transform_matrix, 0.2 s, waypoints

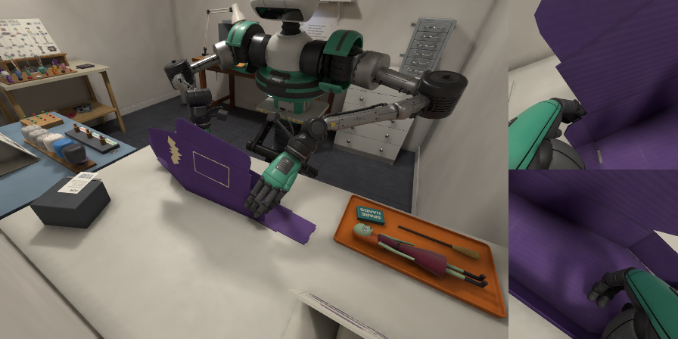R 464 -22 821, -52 12 -84, 85 -1 -53, 61, tips 15 8 124, 24 84 125, 6 84 125, -10 41 66, -21 39 59. L 517 204 844, 3 -36 -93, -99 -11 2, 96, tips 15 11 123, 21 -109 122, 4 -105 125, -13 -119 114, -27 -99 105. Base. Camera 917 463 1272, -66 -47 -59, -59 80 3
right matrix: 0.067 0.849 -0.525 0.464 0.993 -0.006 0.116 -0.022 0.095 -0.529 -0.843 0.821; gripper: 0.061; thumb: 0.015 0.008 0.124; index: 0.024 0.084 0.125; middle: 0.006 0.084 0.125; ring: -0.010 0.041 0.066; little: -0.021 0.039 0.059
left matrix: 0.111 -0.993 0.027 0.517 -0.924 -0.113 -0.364 0.204 0.365 0.015 -0.931 0.844; gripper: 0.096; thumb: 0.015 0.011 0.123; index: 0.021 -0.109 0.122; middle: 0.004 -0.105 0.125; ring: -0.013 -0.119 0.114; little: -0.027 -0.099 0.105
base: 0.000 0.000 0.000

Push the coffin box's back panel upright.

right matrix: 0.020 0.866 -0.500 0.457 0.995 0.031 0.094 -0.029 0.097 -0.499 -0.861 0.862; gripper: 0.039; thumb: 0.016 0.031 0.122; index: 0.023 0.073 0.125; middle: 0.006 0.073 0.124; ring: -0.010 0.041 0.063; little: -0.021 0.039 0.057
left matrix: 0.112 -0.993 0.028 0.517 -0.924 -0.114 -0.364 0.204 0.365 0.015 -0.931 0.844; index: 0.021 -0.110 0.122; middle: 0.004 -0.104 0.125; little: -0.027 -0.101 0.104
